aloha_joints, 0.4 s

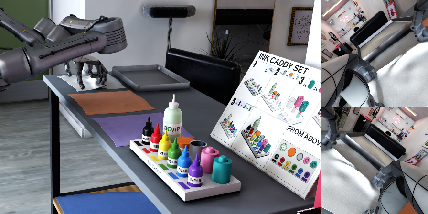R joints 102 30 -77 101 -121 93 -80, 581 67 22, 15 -2 -99, 98 -12 15, 64, tips 12 12 134, 26 93 136, 7 93 136, -11 43 71. L joints 95 84 -101 131 47 -46 75, 620 253 22, 14 -3 -99, -96 25 -14, 64, tips 12 -12 134, 25 -92 135, 7 -93 135, -11 -43 72. Torso joints 486. Base. Camera -294 -1547 525, 58 76 -31, 81 -59 6
[1.649, 1.468, -1.759, 2.291, 0.821, -0.796, 1.313, 0.62, 0.012, -0.012, 0.134, 0.025, -0.092, 0.135, 0.007, -0.093, 0.135, -0.011, -0.043, 0.072, 1.775, 0.522, -1.348, 1.771, -2.115, 1.619, -1.401, 0.62, 0.012, 0.012, 0.134, 0.026, 0.093, 0.136, 0.007, 0.093, 0.136, -0.011, 0.043, 0.071, 0.486, 0.000, 0.000, 0.000]

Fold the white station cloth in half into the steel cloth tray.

[1.637, 1.494, -1.756, 2.327, 0.799, -0.804, 1.329, 0.70, 0.011, -0.003, 0.134, 0.025, -0.092, 0.135, 0.007, -0.093, 0.135, -0.011, -0.043, 0.072, 1.783, 0.509, -1.345, 1.806, -2.107, 1.648, -1.361, 0.70, 0.011, 0.003, 0.134, 0.026, 0.092, 0.136, 0.006, 0.093, 0.136, -0.011, 0.043, 0.071, 0.486, 0.000, 0.000, 0.000]
